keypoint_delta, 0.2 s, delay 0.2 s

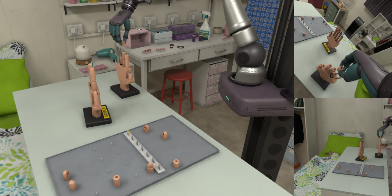R -112 273 1082, 1 100 -1, -67 0 -74, 7, tips 15 35 124, 21 62 126, 5 51 124, -13 51 122, -28 54 109. Base. Camera 528, 0 46 89, 100 0 0

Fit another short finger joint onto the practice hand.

R491516514497501495503501507t502509497i499490497m499499500r500500500l500500500
